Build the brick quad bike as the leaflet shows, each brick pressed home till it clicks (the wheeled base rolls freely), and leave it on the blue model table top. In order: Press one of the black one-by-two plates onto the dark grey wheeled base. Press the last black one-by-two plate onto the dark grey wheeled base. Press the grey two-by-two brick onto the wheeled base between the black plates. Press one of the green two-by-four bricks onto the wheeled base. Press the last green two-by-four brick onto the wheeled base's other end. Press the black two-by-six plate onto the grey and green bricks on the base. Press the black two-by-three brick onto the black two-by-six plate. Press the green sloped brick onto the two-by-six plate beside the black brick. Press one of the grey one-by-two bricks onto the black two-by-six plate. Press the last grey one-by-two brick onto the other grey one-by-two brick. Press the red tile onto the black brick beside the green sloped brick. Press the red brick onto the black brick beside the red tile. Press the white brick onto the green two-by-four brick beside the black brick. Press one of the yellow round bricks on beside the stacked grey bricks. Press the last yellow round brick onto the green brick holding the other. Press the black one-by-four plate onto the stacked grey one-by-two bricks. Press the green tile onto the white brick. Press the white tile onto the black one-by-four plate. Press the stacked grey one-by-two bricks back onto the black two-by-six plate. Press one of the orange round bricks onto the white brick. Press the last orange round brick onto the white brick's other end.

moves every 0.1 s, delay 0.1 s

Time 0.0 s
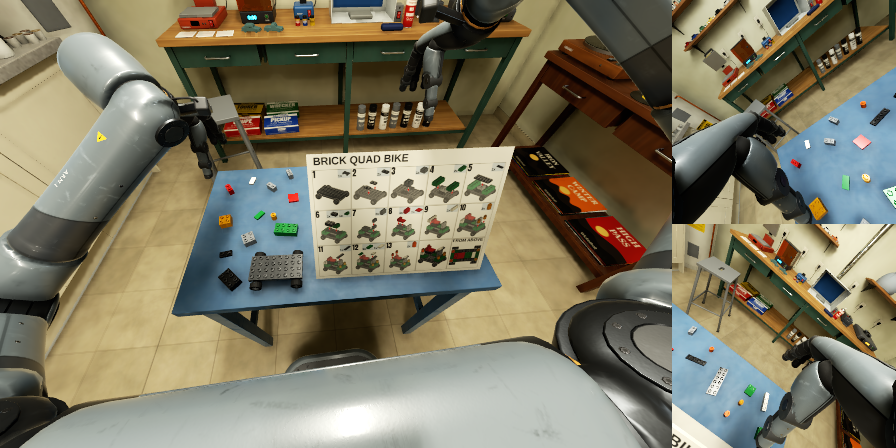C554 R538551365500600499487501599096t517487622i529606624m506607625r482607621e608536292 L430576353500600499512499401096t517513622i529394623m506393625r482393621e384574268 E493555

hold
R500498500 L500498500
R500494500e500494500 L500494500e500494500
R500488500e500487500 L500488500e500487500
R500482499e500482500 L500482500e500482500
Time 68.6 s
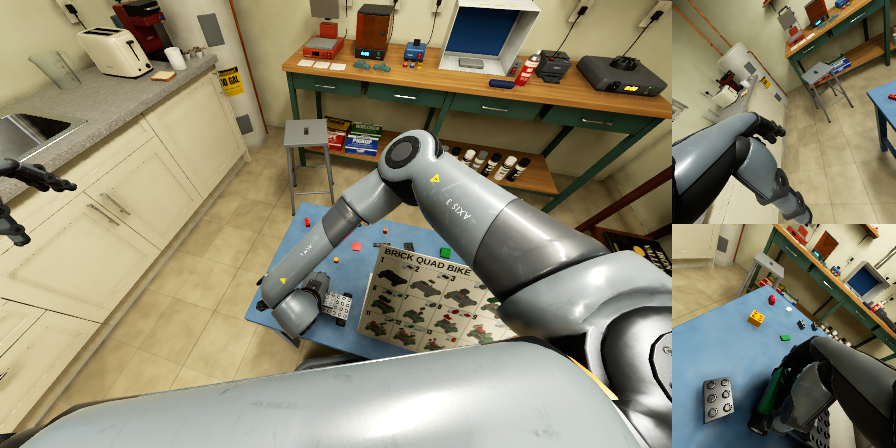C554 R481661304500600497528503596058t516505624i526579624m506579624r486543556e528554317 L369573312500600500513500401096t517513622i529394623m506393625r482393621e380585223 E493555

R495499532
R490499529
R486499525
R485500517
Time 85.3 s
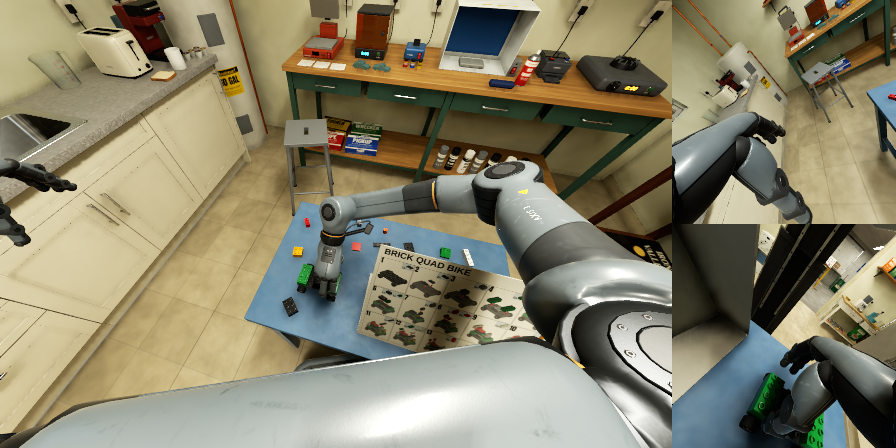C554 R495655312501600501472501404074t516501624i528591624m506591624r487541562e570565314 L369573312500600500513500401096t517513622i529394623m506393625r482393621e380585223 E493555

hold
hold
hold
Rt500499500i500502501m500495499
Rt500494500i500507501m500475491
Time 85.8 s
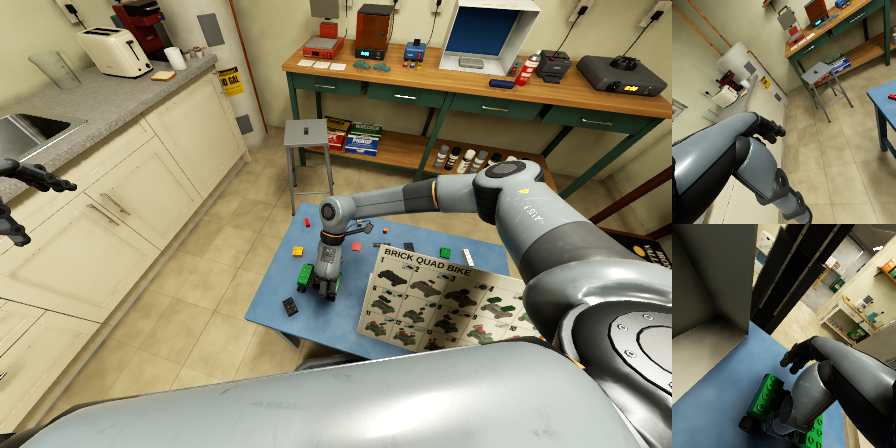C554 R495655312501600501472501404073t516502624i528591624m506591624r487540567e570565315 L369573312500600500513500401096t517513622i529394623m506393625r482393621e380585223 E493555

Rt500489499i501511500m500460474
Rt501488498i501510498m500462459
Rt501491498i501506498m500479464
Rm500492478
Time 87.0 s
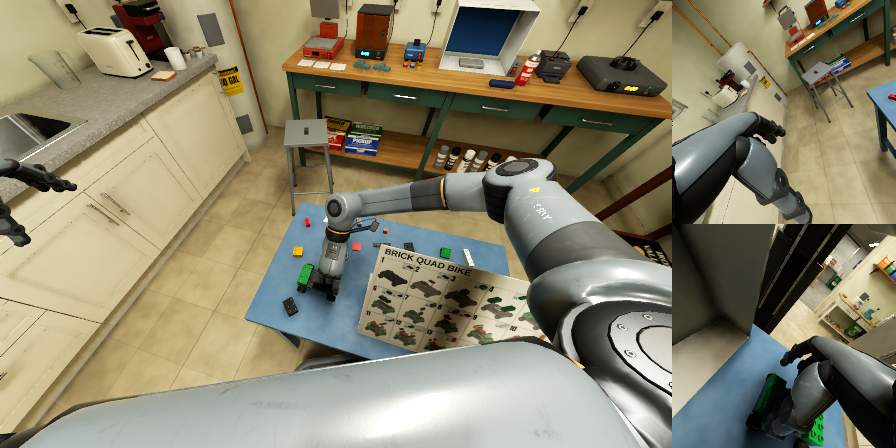C554 R500653314501600501466501406048t517503622i528592625m506544575r487540567e575563313 L369573312500600500513500401096t517513622i529394623m506393625r482393621e380585223 E493555

R542505519500525500500t500510488i499489486
R544507519500527501500t500503499i500495497
R543507519500527501500t500508499i499492499m500500497r500501498
R542507519500527500500t500502498i500498497m500500499r500501500
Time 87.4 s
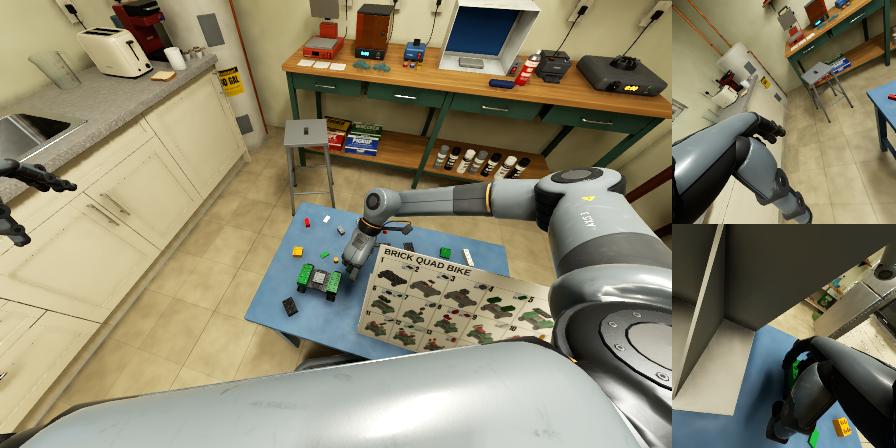C554 R517655322501600500435501424030t517515610i527578612m506544575r487540567e592561305 L369573312500600500513500401096t517513622i529394623m506393625r482393621e380585222 E493555

R543507519500527500500t500505498i500495497m500500499r500500499
R544507520500528501500t501509498i500491496m500500497r500500497
R544507520500527501500t500498499i500501499m500500501r500500501
R543507519500527500500r500500502
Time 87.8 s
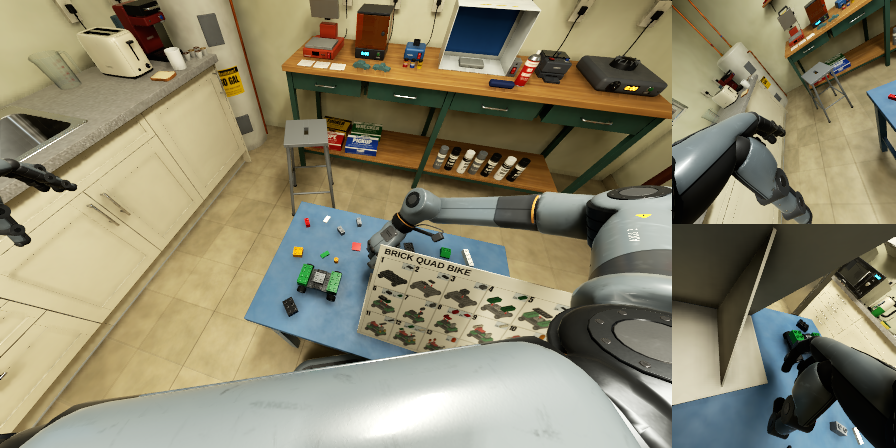C554 R535658330500600500410500457021t518521609i526572610m506544573r487540565e604560294 L369573312500600500513500401096t517513622i529394623m506393625r482393621e380585223 E493555

R542507519501527500500
R541508518501526500500
R539509517501525500500
R532511514500519500500
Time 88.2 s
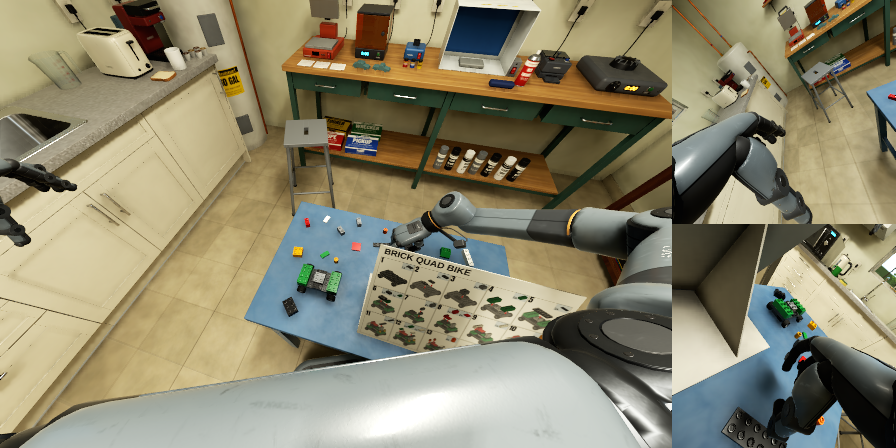C554 R553661338500600500400500495026t517517608i527575609m506544575r487540567e611559285 L369573312500600500513500401096t517513622i529394623m506393625r482393621e380585223 E493555

R522512510500511500500
R513511506501505500500
R505509503501502500500
R500507501
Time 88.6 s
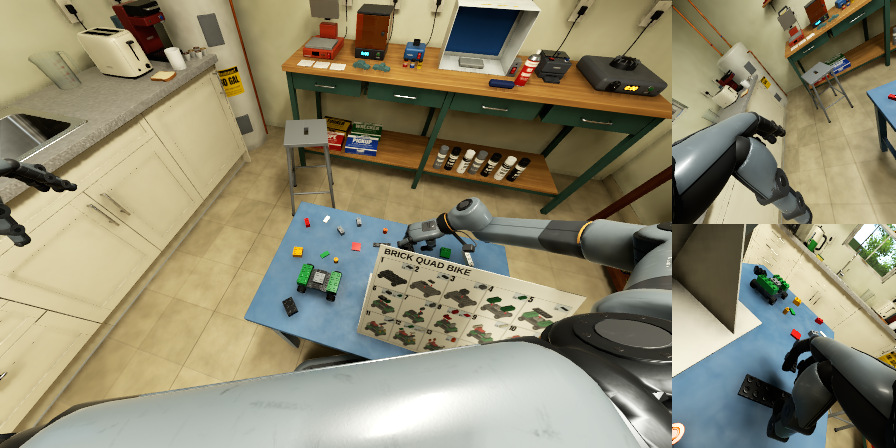C554 R564666343500600500401500515027t517517608i527575609m506544575r487540567e613562281 L369573312500600500513500401096t517513622i529394623m506393625r482393621e380585223 E493555

R500505500
hold
R500501499
hold
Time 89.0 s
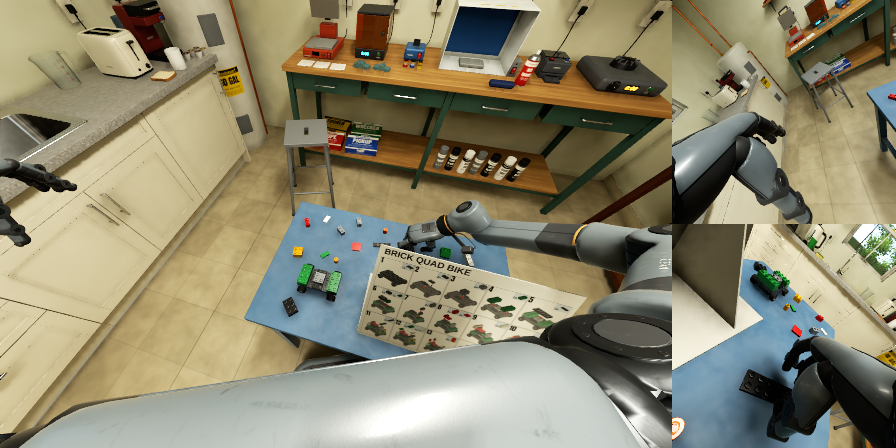C554 R564668343500600500401500515027t517517608i527575609m506544575r487540567e612563282 L369573312500600500513500401096t517513622i529394623m506393625r482393621e380585223 E493555

hold
hold
R499509500
R498517499
R499519499
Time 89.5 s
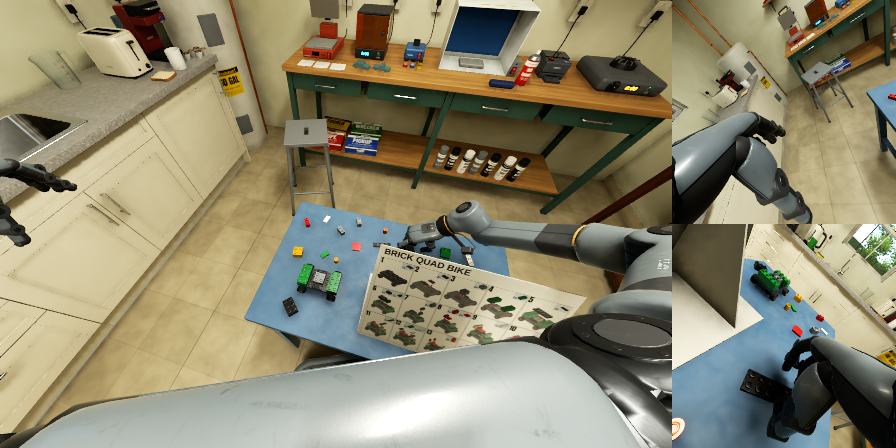C554 R564670343500600500401500515027t517517608i527575609m506544575r487540567e612564282 L369573312500600500513500401096t517513622i529394623m506393625r482393621e380585223 E493555

R500514501
R500510500
R500506499
hold
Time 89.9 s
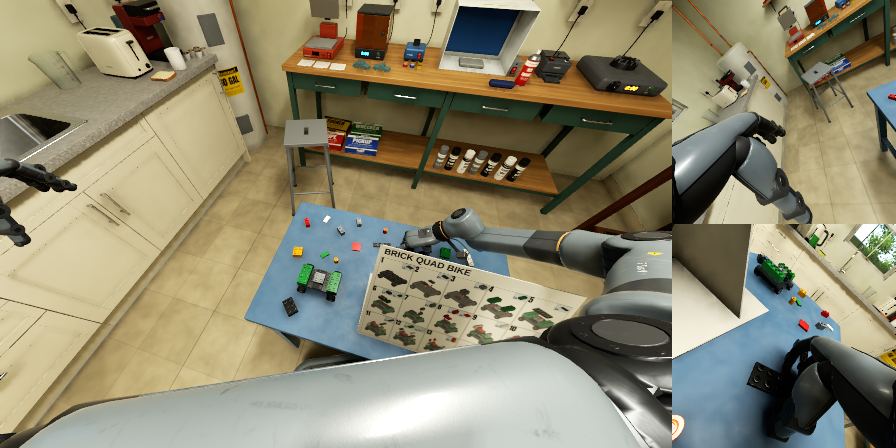C554 R564676343500600500401500515027t517517608i527575609m506544575r487540567e609569283 L369573312500600500513500401096t517513622i529394623m506393625r482393621e380585222 E493555

Ri500501500
hold
hold
R500500500
R500499500i500501501
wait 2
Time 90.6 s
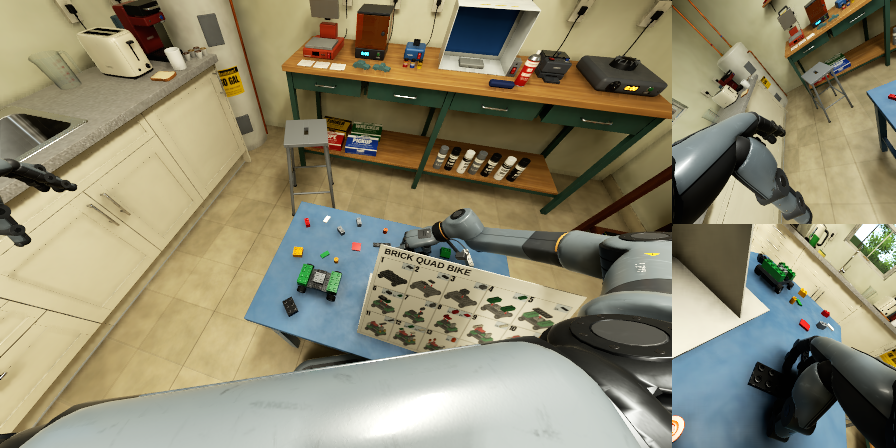C554 R564676343500600500401500515027t517517608i527576609m506544575r487540567e609569283 L369573312500600500513500401096t517513622i529394623m506393625r482393621e380585223 E493555

Ri500501500
hold
Rt500503500i500497500
Rt500505500i500495500
hold
Rt500503500i500495500
Rt500502500i500495500
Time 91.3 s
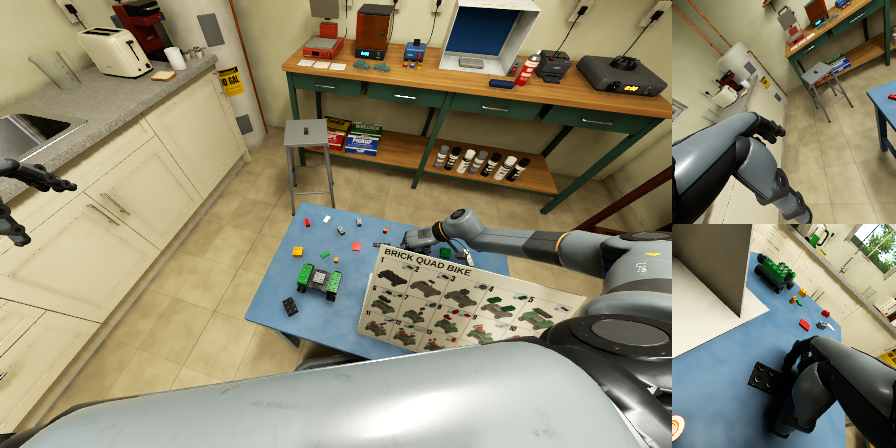C554 R564676343500600500401500515022t517520608i526573609m506544575r487540567e609569283 L369573312500600500513500401096t517513622i529394623m506393625r482393621e380585223 E493555

Ri500495500
Rt500502500i500495500
Rt500503500i500495500
Rt500501499i500498499
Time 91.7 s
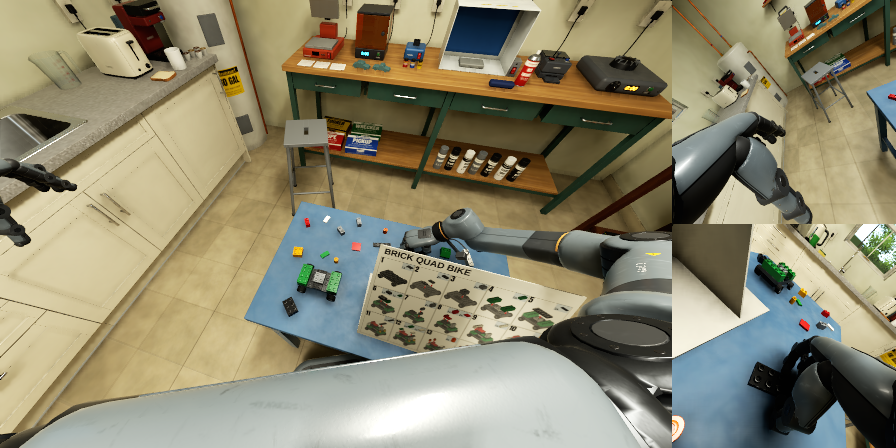C554 R564676343500600500401500515016t517523608i526566610m506544575r487540567e609569283 L369573312500600500513500401096t517513622i529394623m506393625r482393621e380585223 E493555

Rt500505498i499495497m500500498r500500497
Rt501507497i500493496m500500497
Rt501504499i500496498r500500497
R500499500i500494498m500500497r500500497
R500493500t500504498i499493497m500500497r500500497
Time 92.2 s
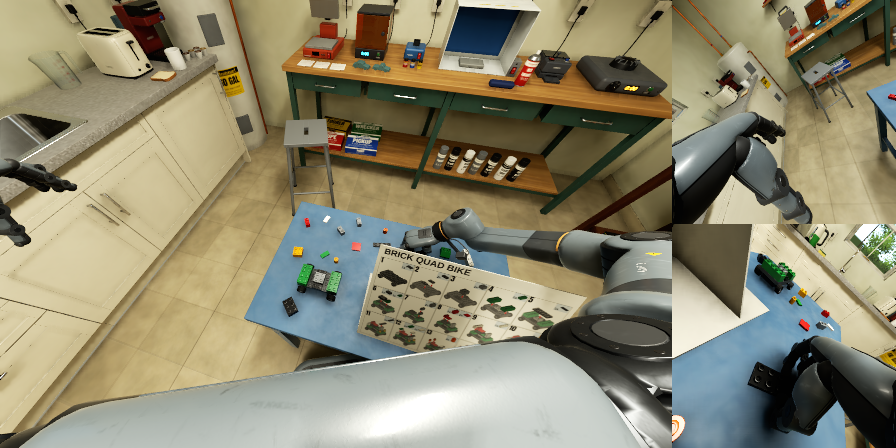C554 R564676343500600500401500515015t517524607i526566609m506544572r487541564e609569283 L369573312500600500513500401096t517513622i529394623m506393625r482393621e380585223 E493555

R499485499t500507498i499491497m500500497r500500497
R491478497500497500500t500508497i499490496m500500497
R480474493500493500500t501509497m500500497r500501498
R464478488500485500500
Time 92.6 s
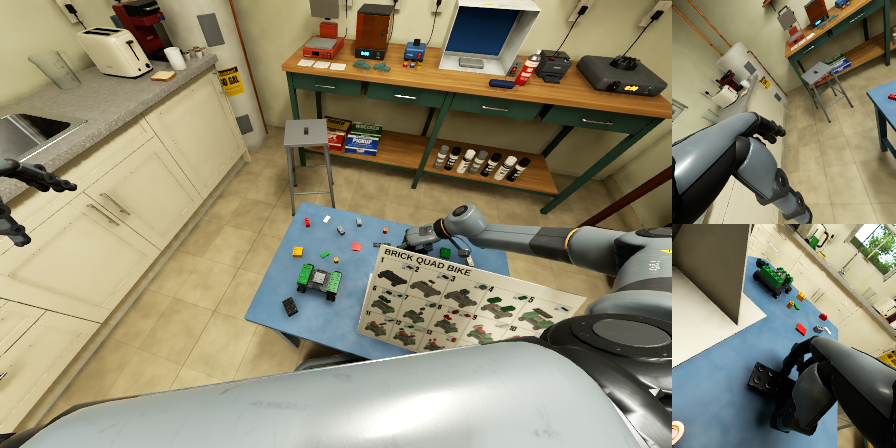C554 R562671342500600500401500514014t517524608i526566609m506544569r487541561e611565282 L369573312500600500513500401096t517513622i529394623m506393625r482393621e380585223 E493555

R450485484499477500500t501510496i499489495m500500498r500501498e489491520
R443490482499473500500
R442491482499473500500t502512495i499487494m500500498r500501498
R440491480499472500500
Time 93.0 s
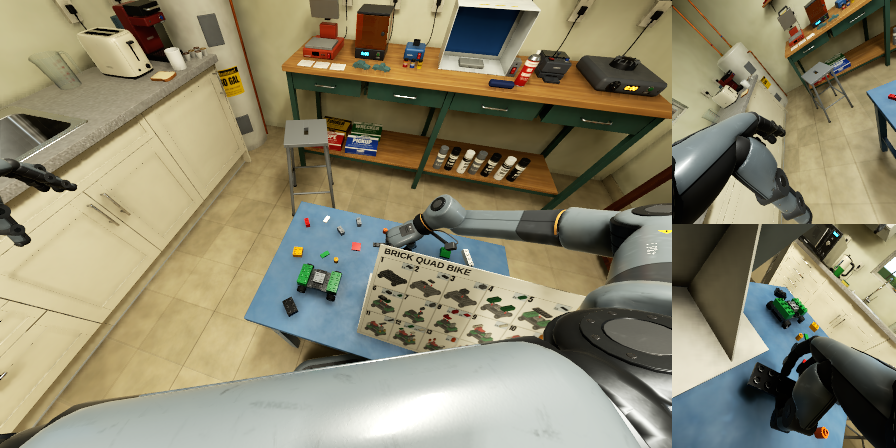C554 R543663336500600500401500484014t517524608i526566609m506544566r487542558e608561290 L369573312500600500513500401096t517513622i529394623m506393625r482393621e380585223 E493555

R441491480500473500500
R441491480500473500500
R441492480500473500500
R442492481500473500500
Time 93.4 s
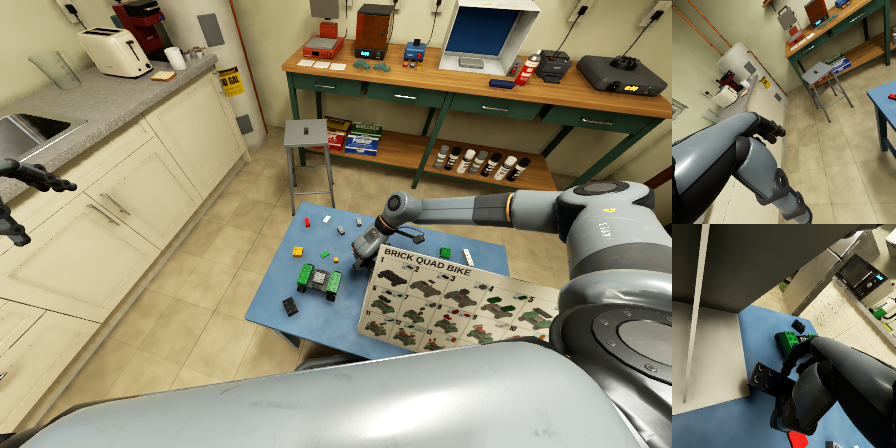C554 R518660328500600500416500446014t517525608i526566609m506544564r486543557e595563302 L369573312500600500513500401096t517513622i529394623m506393625r482393621e380585223 E493555

R444492481500474500500
R450494483500477500500m500501499r500500499
R457497485500480500500
R467501489500486500500
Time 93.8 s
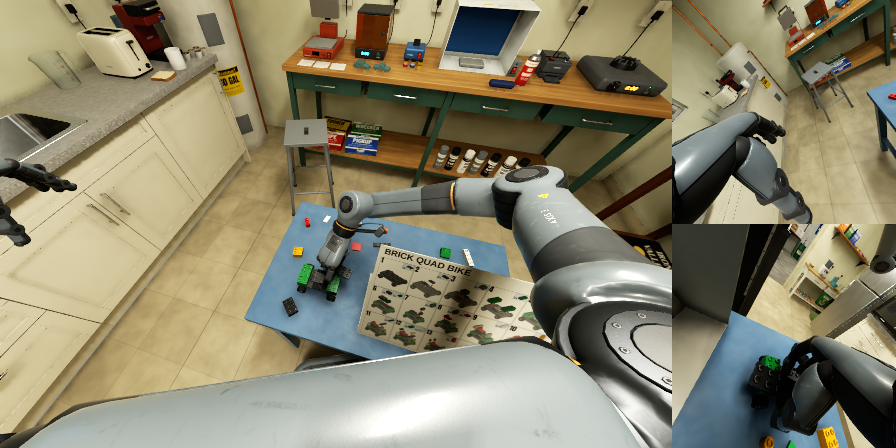C554 R495657320500600500442500419014t517525608i526566609m506545564r486543557e575566312 L369573312500600500513500401096t517513622i529394623m506393625r482393621e380585222 E493555

R477505492500493500500
R488507496500497500500
R495507498
R499506499
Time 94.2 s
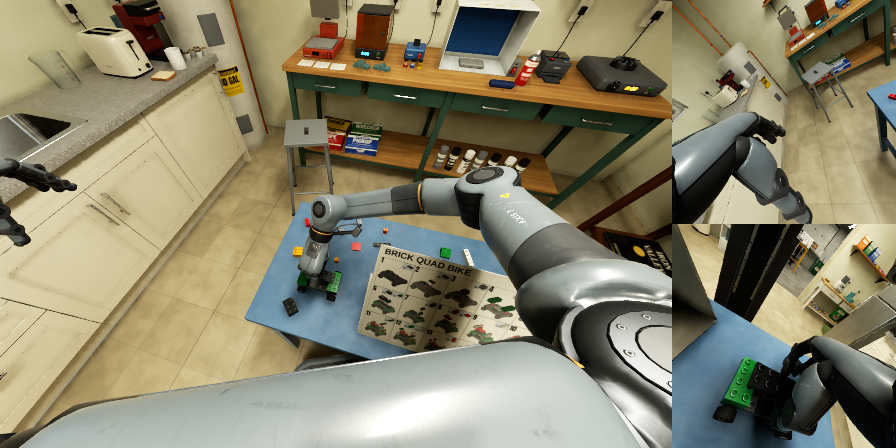C554 R484658316500600500454500411015t517525608i526566609m506545564r486543556e563569315 L369573312500600500513500401096t517513622i529394623m506393625r482393621e380585223 E493555

R500504500
R501502500
hold
hold
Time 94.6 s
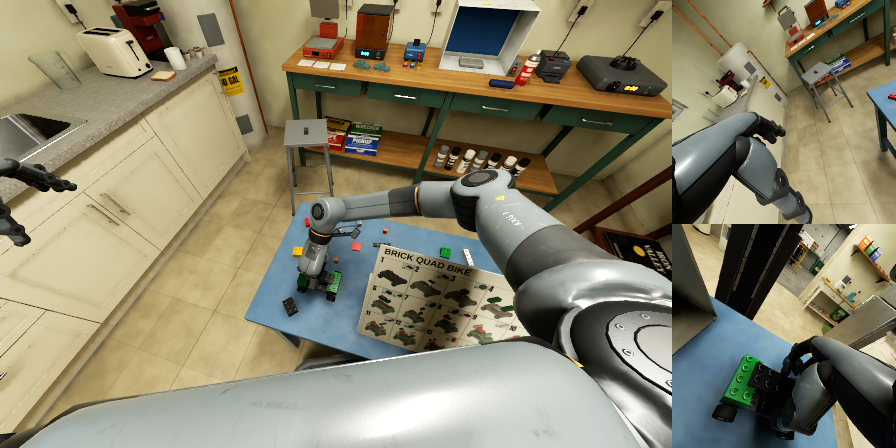C554 R483660316500600500454500411015t517525608i526566609m506545564r486543556e562570315 L369573312500600500513500401096t517513622i529394623m506393625r482393621e380585223 E493555

hold
hold
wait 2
R500501499503499501500
R500503499505499501500
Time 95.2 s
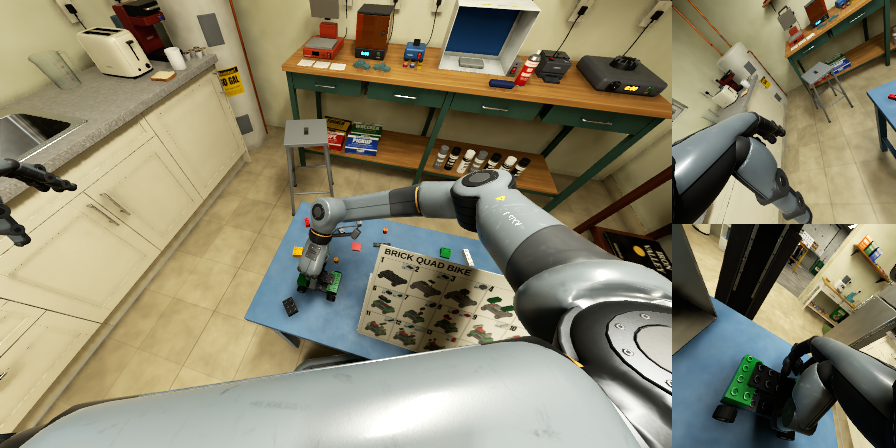C554 R484660316500600501454501411015t517525608i526566609m506545564r486543556e562570315 L369573312500600500513500401096t517513622i529394623m506393625r482393621e380585223 E493555

R500503499504499501500
R500502500
R500502500
R500502500
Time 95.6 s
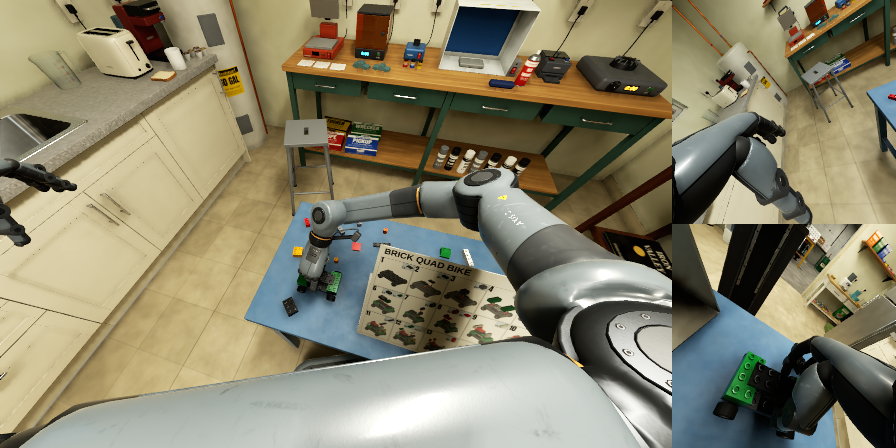C554 R484661316499600505456504411015t517525608i526566609m506545564r486543556e563570315 L369573312500600500513500401096t517513622i529394623m506393625r482393621e380585223 E493555

R500502500
R500502500
hold
hold
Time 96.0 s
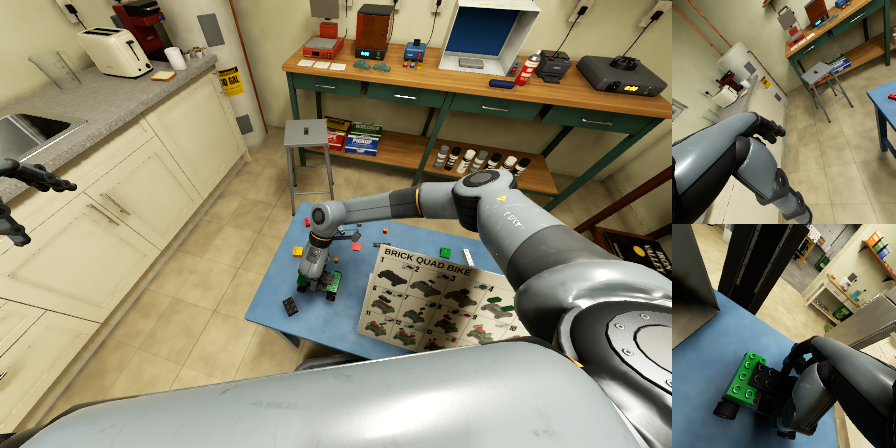C554 R483662316498600505456504411015t517525608i526566609m506545564r486543556e563570315 L369573312500600500513500401096t517513622i529394623m506393625r482393621e380585223 E493555

Rt501508497i499492496
R501500500t500502499i500498499
Rt500499500i500501500
R500500500t500498500i500502500
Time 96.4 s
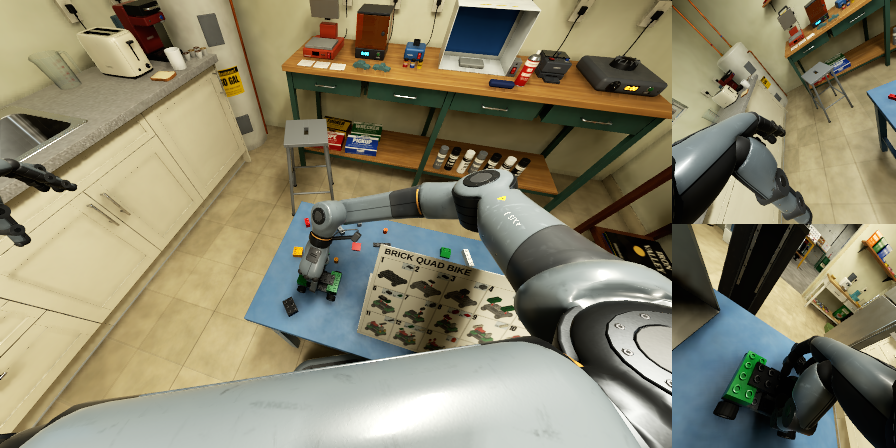C554 R484662316499600505456504411015t517525608i526566609m506545564r486543556e563570314 L369573312500600500513500401096t517513622i529394623m506393625r482393621e380585223 E493555

R500497500t500497500i500502500
R500494500t500497500i500503500
R501493504t500494500i501507500m500499503r500499503
R502494509t500496500m500499507r500498506
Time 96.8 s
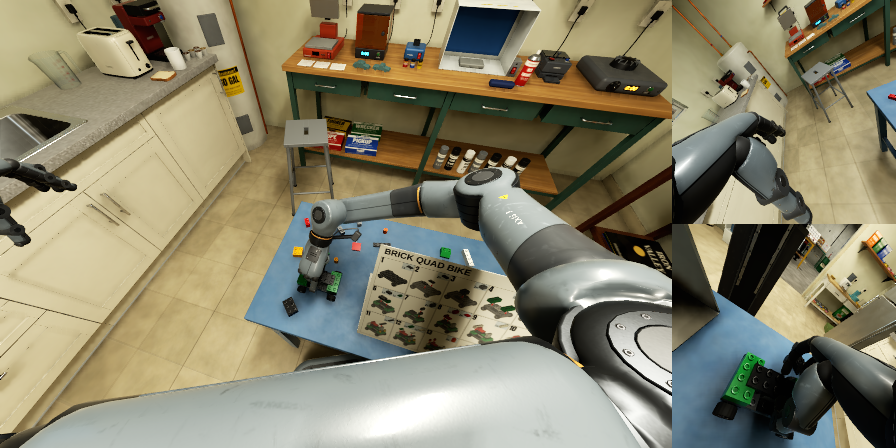C554 R484660316498600505456504410020t517521608i526569609m506545564r486542556e563569315 L369573312500600500513500401096t517513622i529394623m506393625r482393621e380585223 E493555

R503497516m500498507r500497507
R504500519m500500507r500499506
R503504513m500500505r500500504
R502508504r500501503
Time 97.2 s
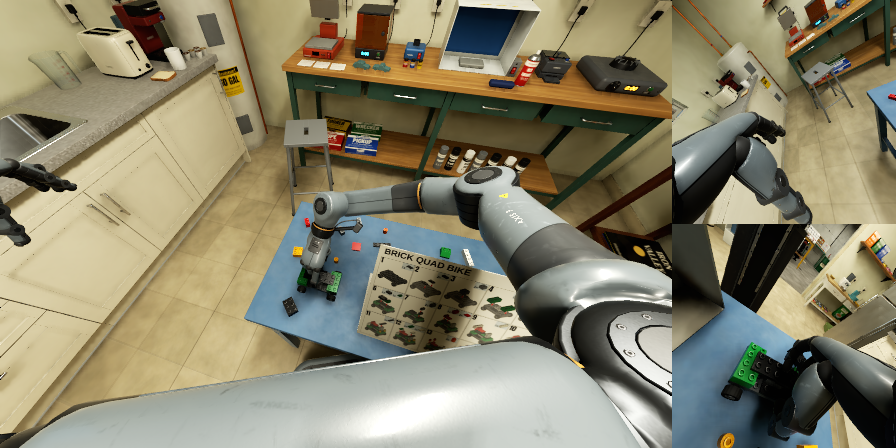C554 R485659322498600505455504411025t517518608i526575609m506543571r487540563e563569315 L369573312500600500513500401096t517513622i529394623m506393625r482393621e380585223 E493555

R500508500r500500502
R501510500
R501512501
R502512501
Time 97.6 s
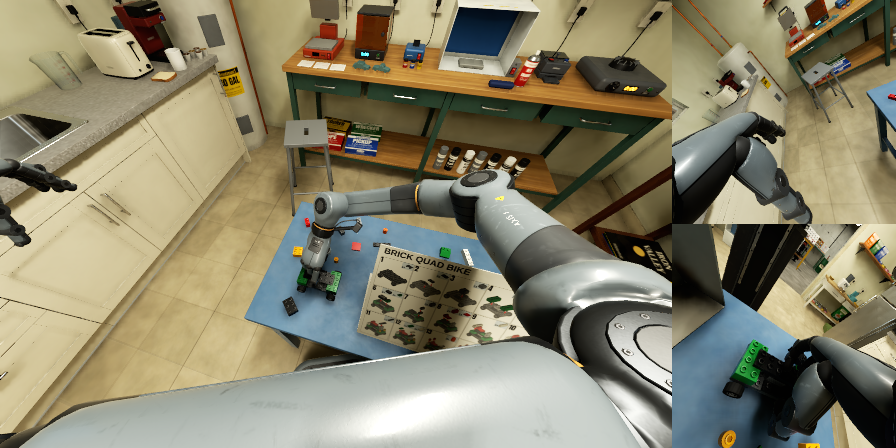C554 R484661323498600504456503410025t517518608i526573607m506544574r487540567e562570315 L369573312500600500513500401096t517513622i529394623m506393625r482393621e380585223 E493555

R503514502
R503515502i500502504
R503515502i500502505
Ri500503506
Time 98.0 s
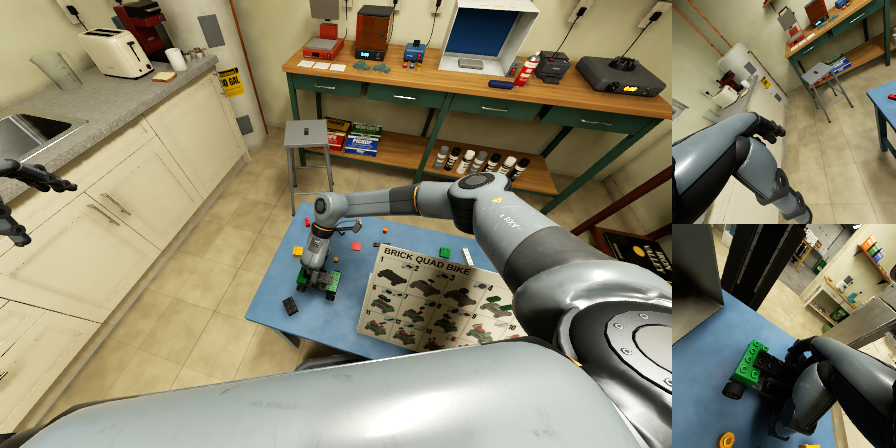C554 R484662324497600503455501410024t517518608i526573605m506544574r487540567e561571315 L369573312500600500513500401096t517513622i529394623m506393625r482393621e380585224 E493555

Ri500503507
Ri500504507
R504514502i500505507
R504515502i500506507
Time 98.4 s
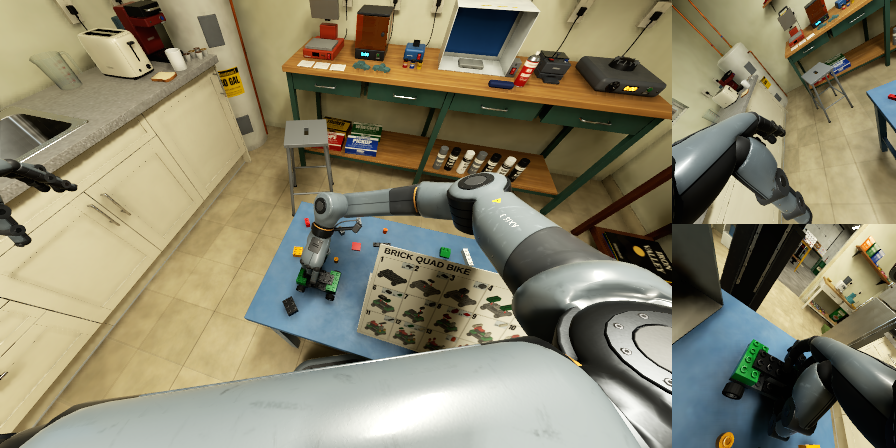C554 R484662323497600503455501411024t517518608i526572607m506544574r487540567e561572315 L369573312500600500513500401096t517513622i529394623m506393625r482393621e380585223 E493555

R504517502i500506507
R504518502i500507507
hold
Ri500508508
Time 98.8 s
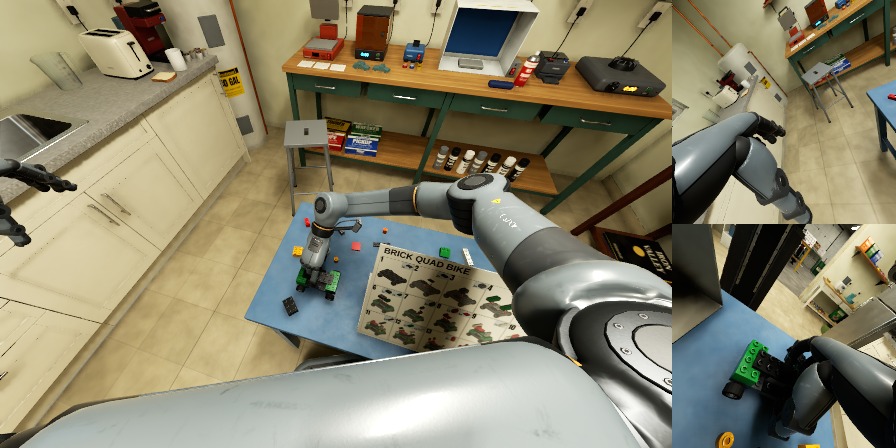C554 R484662324497600502455500411024t517518608i526572607m506544574r487540567e561572315 L369573312500600500513500401096t517513622i529394623m506393625r482393621e380585224 E493555

hold
R505519501
R505519501i501509507
R505514501
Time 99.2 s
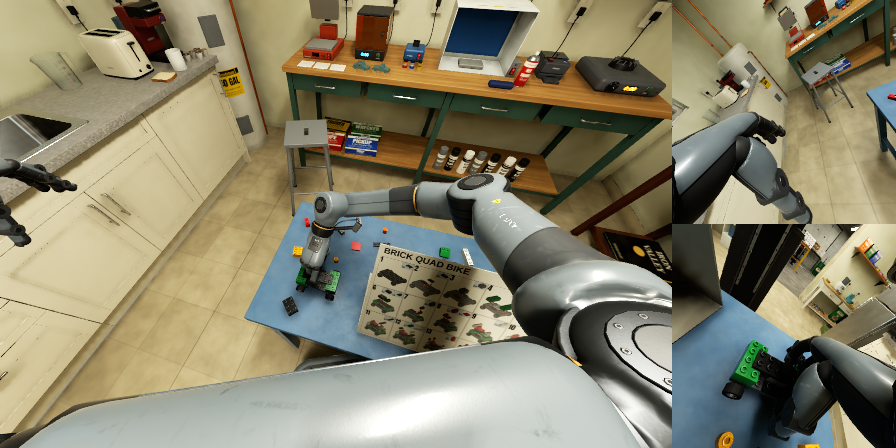C554 R484661324496600502455500411024t517518608i526572608m506544574r487540567e560572315 L369573312500600500513500401096t517513622i529394623m506393625r482393621e380585224 E493555

R505500501
R503489501i501509506
R500484499
R500483498i500499498
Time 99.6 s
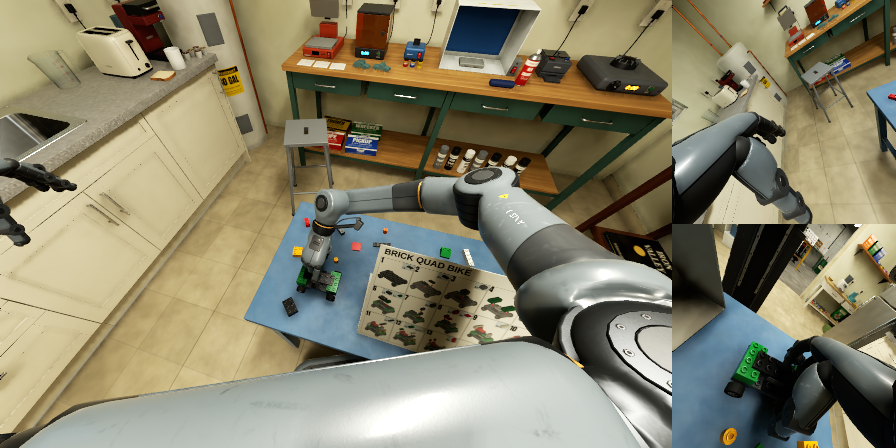C554 R485658323498600504456503410028t517518608i527581615m506544574r487540567e563569314 L369573312500600500513500401096t517513622i529394623m506393625r482393621e380584222 E493555

R500488499i500494495
R500492500
R500494501i500496497
R500495500
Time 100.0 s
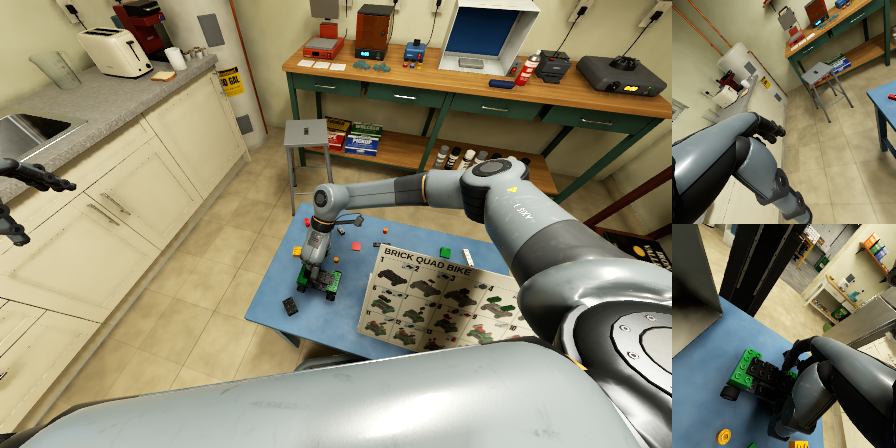C554 R485653323498600505455504411026t517518608i527576610m506544574r487540567e564566316 L369573312500600500513500401096t517513622i529394623m506393625r482393621e380585223 E493555

Ri500499499
hold
R501500500
hold
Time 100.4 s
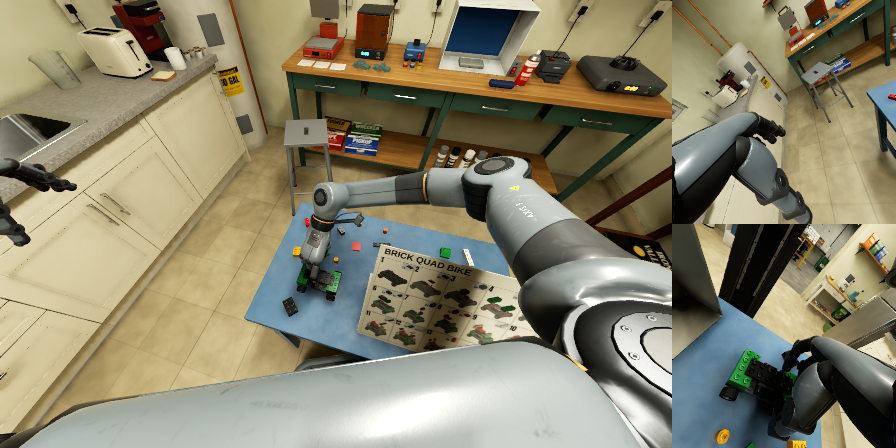C554 R485652323498600505456504411025t517518608i526574609m506544574r487540567e565565316 L369573312500600500513500401096t517513622i529394623m506393625r482393621e380585223 E493555

hold
hold
Rt500499502i500503504m500500503
Rt500493510i501511512m500502518
Rt500482515i502523515m500521540
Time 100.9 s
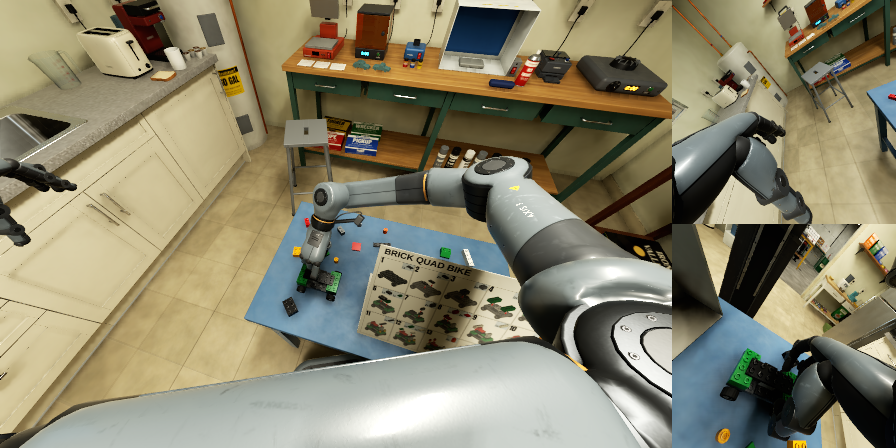C554 R485652323498600505456504411025t517518608i527575610m506544575r487540567e565565316 L369573312500600500513500401096t517513622i529394623m506393625r482393621e380585223 E493555

Rt500474511i502524510m500545545
Rt500477504i502518502m500555531
Rm500544510
Ri500504499m500524500
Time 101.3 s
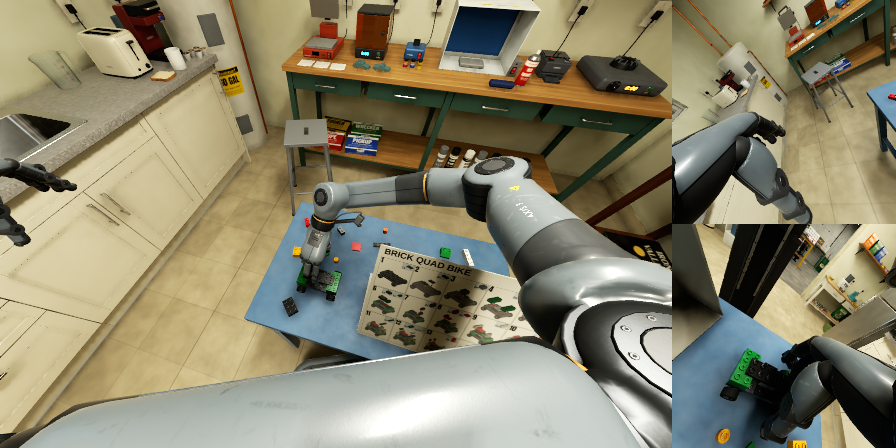C554 R485652323499600505456504411083t517493623i529603624m506583624r487540567e565565316 L369573312500600500513500401096t517513622i529394623m506393625r482393621e380585223 E493555

hold
hold
R496497495500494500500t500510501i499490501m500494500
R492495491500487500500t500516501i499488501m500488500
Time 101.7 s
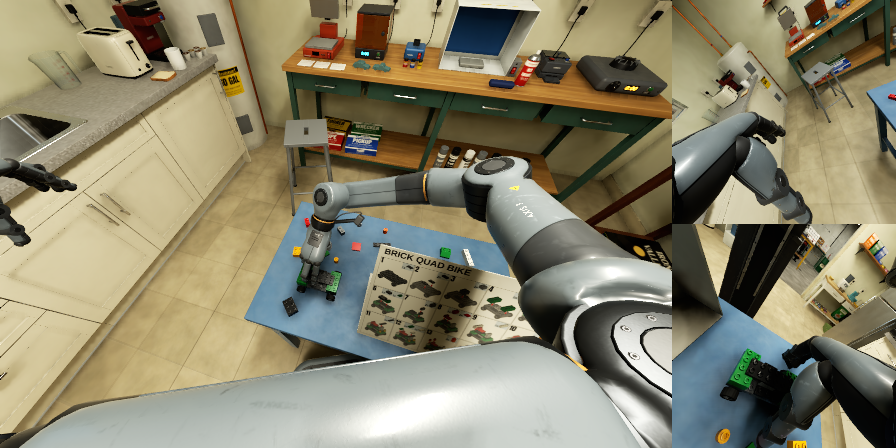C554 R485652323498600505456504411096t517488622i529607623m506607624r487540567e565565316 L369573312500600500513500401096t517513622i529394623m506393625r482393621e380585223 E493555

R490497489500480499500t500516501i499489501m500488500
R490500489500475499500t500513500i499490500m500488500
R491501490499472499500t500513500i499487500m500488500
R492502491499472499500t500507500i499489500m500488500
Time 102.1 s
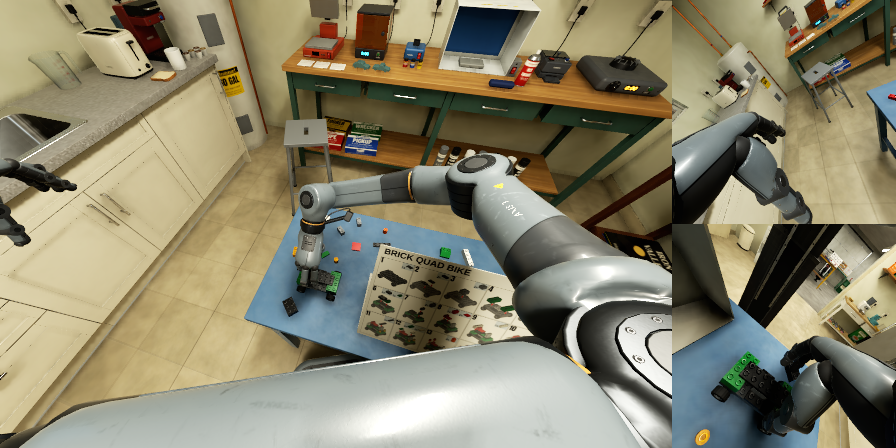C554 R481651319498600505482504402071t517505623i528592625m506593624r487540567e556564317 L369573312500600500513500401096t517513622i529394623m506393625r482393621e380585223 E493555

R492503491500472500500t500507500i499489500m500488500
R493503491500473500500i500495500m500495500
R493502491500473499500i500496500m500495500
R492503491500472499500t500501500m500499500
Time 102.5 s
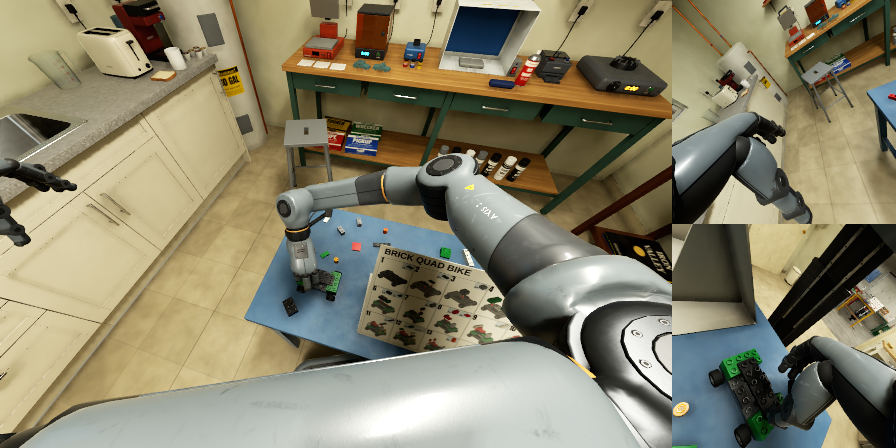C554 R478652315496600502523503403048t517515623i526578625m506579625r487540567e544564317 L369573312500600500513500401096t517513622i529394623m506393625r482393621e380585223 E493555

R492503491500472499500t500506499i500496499m500495499r500500499
R492503491500473499500t500501500i500499500m500499500r500501500
R492503491500473499500t500506500i500496500m500496500r500500499
R492503491501472499500t500498501i500501501m500501501r500500501
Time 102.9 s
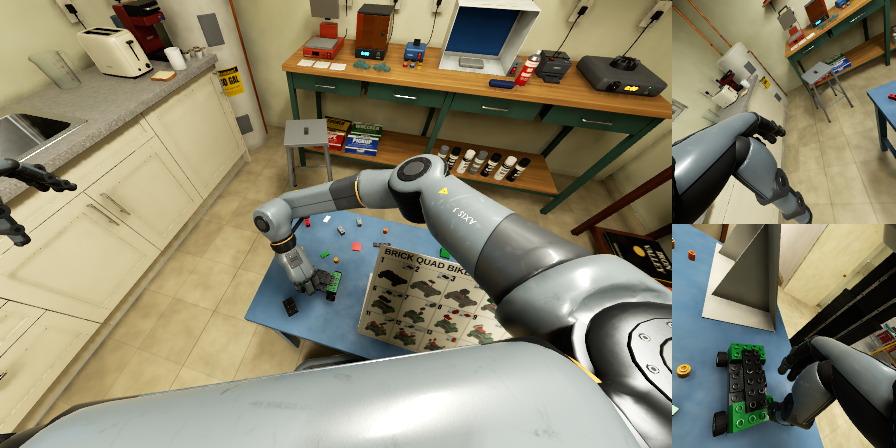C554 R475653311497600500560502420041t517518623i526576624m506576624r487540566e532564315 L369573312500600500513500401096t517513622i529394623m506393625r482393621e380585223 E493555

R493504491501472499500t500498500i500501500m500501500
R493504491500472499500
R492504491500473499500
R492503491501473499500
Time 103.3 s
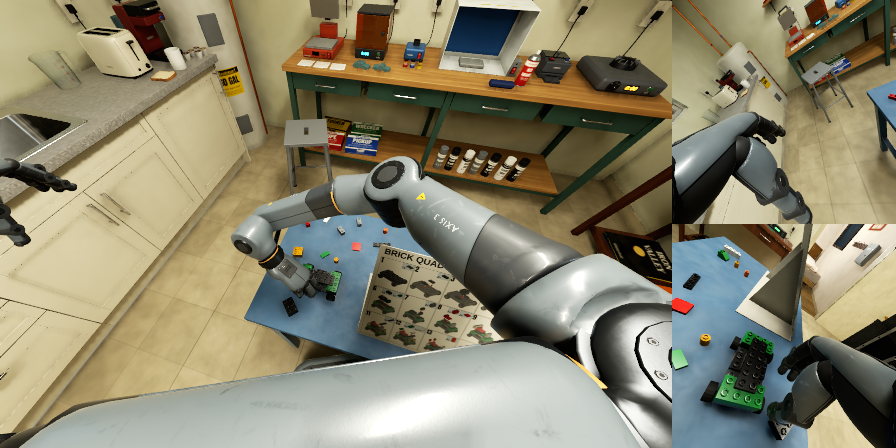C554 R472655308498600499588502452043t517517623i526576625m506577624r487540567e522562312 L369573312500600500513500401096t517513622i529394623m506393625r482393621e380585223 E493555

R493504491501472499500e486502492
R493504491500472499500e491508492
R493504491500473499500e494510493
R493505492501473500500e496510494
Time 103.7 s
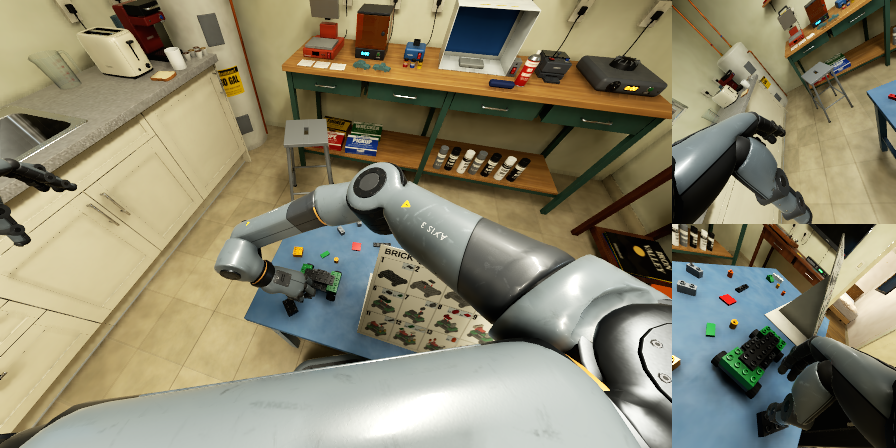C554 R469657304499600499600501492044t517516623i526576625m506577624r487540567e515563309 L369573312500600500513500401096t517513622i529394623m506393625r482393621e380585223 E493555

R493506491501472500500e497511494
R492506491501473500500e498511494
R492508490501476500500e497514493
R492511490501481500500e499516492
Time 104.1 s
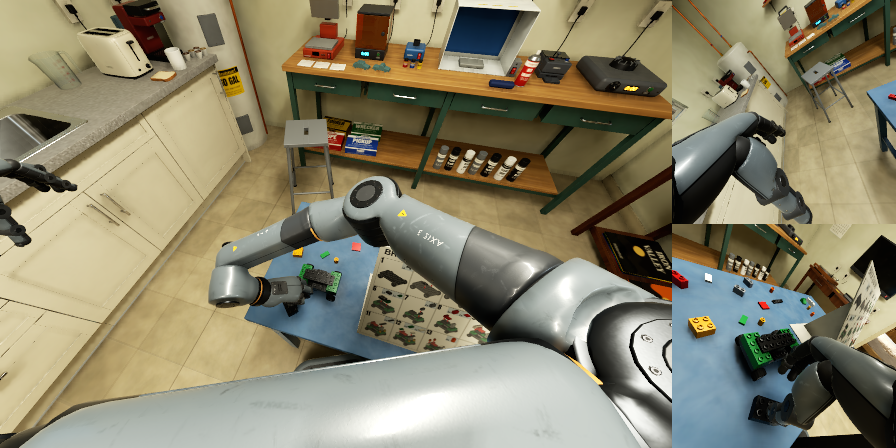C554 R465659300500600499595500532044t517516623i526576625m506577624r487540567e514568306 L369573312500600500513500401096t517513622i529394623m506393625r482393621e380585222 E493555

R495511493501489500500e500515493
R498509497500496500500e501512495
R500506499e502509497
R500504500e502507497
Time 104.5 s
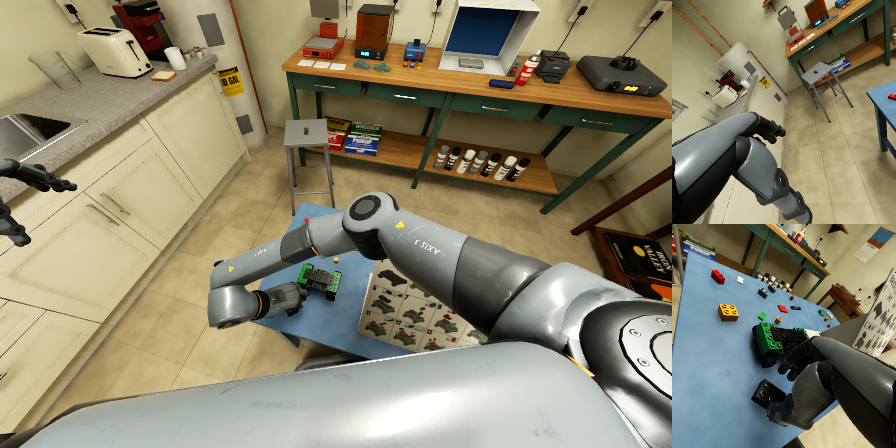C554 R463663297500600500587500549044t517516623i526576625m506577624r487540567e514573303 L369573312500600500513500401096t517513622i529394623m506393625r482393621e380585223 E493555

Re501505498
hold
hold
hold
